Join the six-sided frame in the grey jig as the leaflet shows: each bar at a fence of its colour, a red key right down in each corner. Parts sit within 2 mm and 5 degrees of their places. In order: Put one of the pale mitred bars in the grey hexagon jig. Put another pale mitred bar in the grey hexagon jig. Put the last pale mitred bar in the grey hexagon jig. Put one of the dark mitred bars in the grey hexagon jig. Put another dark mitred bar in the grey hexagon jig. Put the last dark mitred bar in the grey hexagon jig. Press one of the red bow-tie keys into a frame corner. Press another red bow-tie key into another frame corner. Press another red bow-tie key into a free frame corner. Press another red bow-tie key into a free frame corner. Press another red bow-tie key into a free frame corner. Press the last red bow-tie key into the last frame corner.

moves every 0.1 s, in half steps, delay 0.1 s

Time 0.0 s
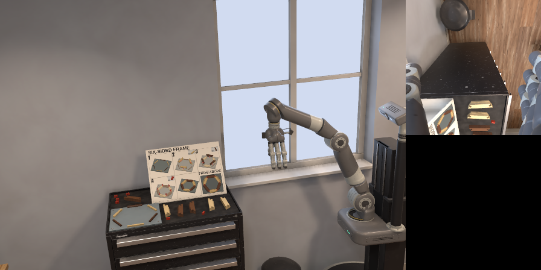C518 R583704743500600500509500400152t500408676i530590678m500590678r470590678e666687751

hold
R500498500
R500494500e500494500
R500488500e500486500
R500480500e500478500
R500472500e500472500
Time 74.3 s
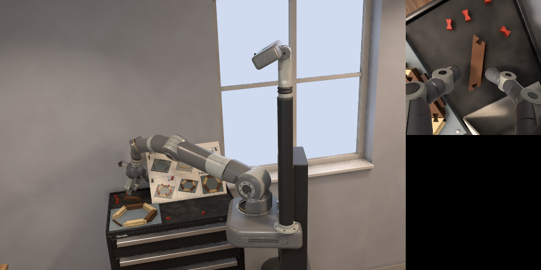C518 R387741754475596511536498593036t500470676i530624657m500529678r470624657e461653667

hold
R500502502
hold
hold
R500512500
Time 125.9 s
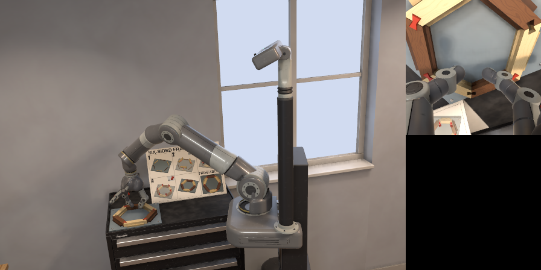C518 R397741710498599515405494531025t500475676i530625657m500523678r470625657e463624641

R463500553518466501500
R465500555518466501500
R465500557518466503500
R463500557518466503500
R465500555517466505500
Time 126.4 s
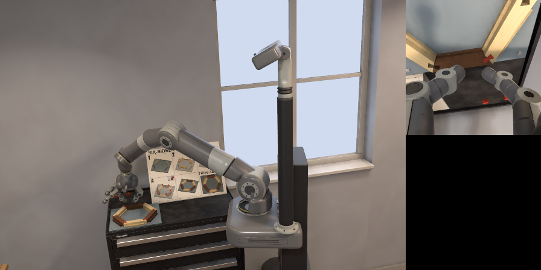C518 R387741726491595529400491498025t500475676i530625657m500523678r470625657e460631646

R465502555517466507500
R465500557517466507500
R465500557515468506500
R465502555515466508500
R465500557515466510500
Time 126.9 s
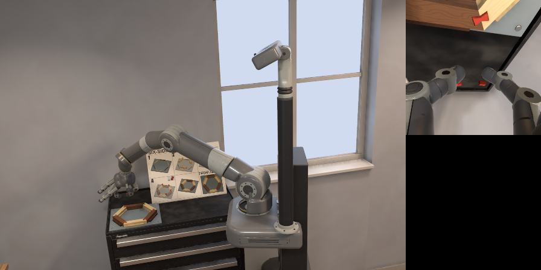C518 R376741741477590537407490465025t500475676i530625657m500523678r470625657e460638655

R466500557514466512500
R465500557514464512500
R464502559514464512500
R464500559512466514500
R469500556510468514500
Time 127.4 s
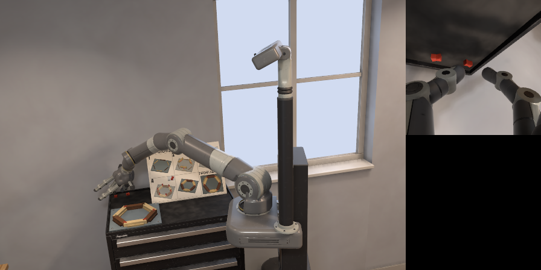C518 R366741757456582537425489435025t500475676i530625657m500523678r470625657e466647671

R472500550510470514500
R478504537506478511500
R486508524503486509500
R494506511
hold
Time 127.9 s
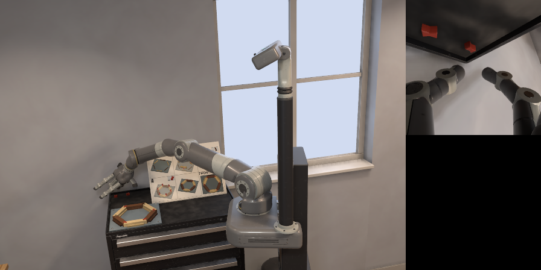C518 R359742768442575531441488420025t500475676i530625657m500523678r470624657e472663683

R500498500502500502500
hold
hold
R500512500
R500524498500498500500
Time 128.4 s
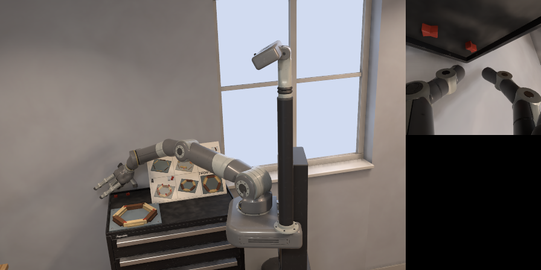C518 R359742768441575532441488420025t500475676i530625657m500523678r470625657e472663684

R500534498
R500536500
R498528500
R498516500
R500508498
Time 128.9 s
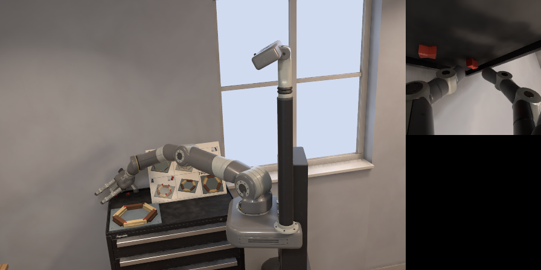C518 R359751768441575531442488420025t500475676i530625657m500523678r470625657e472669685

hold
hold
R500480500
R500462500
R502456500
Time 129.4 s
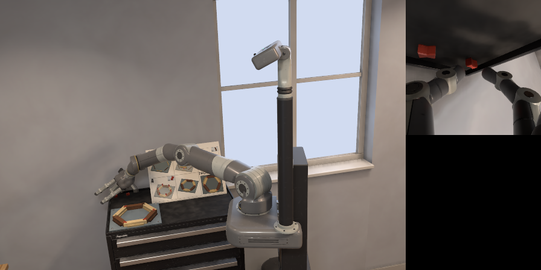C518 R359748768441574531442488420025t500475676i530625657m500523678r470625657e472669685

R502464500
R500480500
R498494500
hold
hold
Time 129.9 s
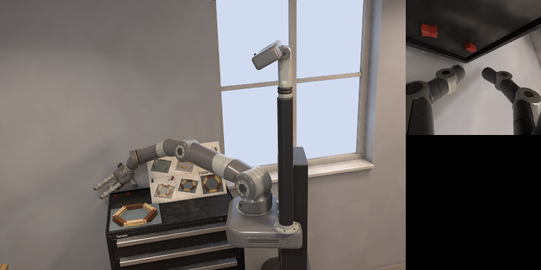C518 R359742768441575531442488420025t500475676i530625657m500523678r470625657e472664684

R500512500
R500524500
R500534500
R500534500
R500526500
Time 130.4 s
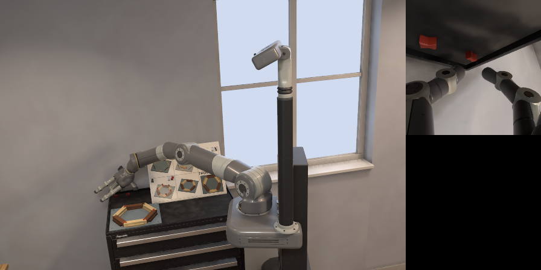C518 R359748768441575531442488419025t500475676i530625657m500523678r470624657e472667684

R500518500
R500508500
R500502500
hold
hold
R500480500
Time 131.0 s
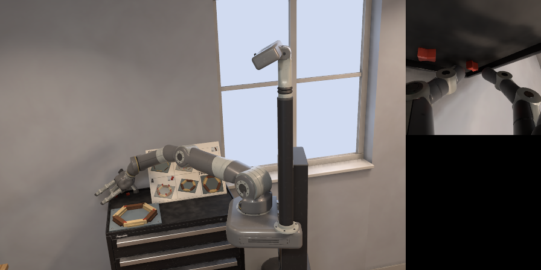C518 R359751768441575531442488420025t500475676i530625657m500523678r470625657e472670685

R500462500
R502456500
R502466498
R500478500
hold
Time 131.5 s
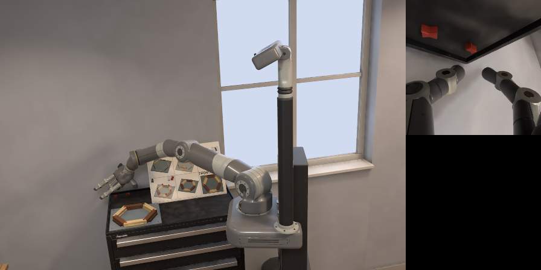C518 R359742768441574531442488420025t500475676i530625657m500523678r470625657e472664684

hold
hold
R498512498
R500524498
R500534500
R500534500
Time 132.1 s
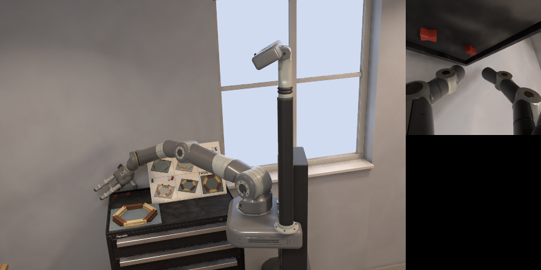C518 R359745767441575531442488419025t500475676i530625657m500523678r470625657e472665684

R500528500
R500518500
hold
hold
hold
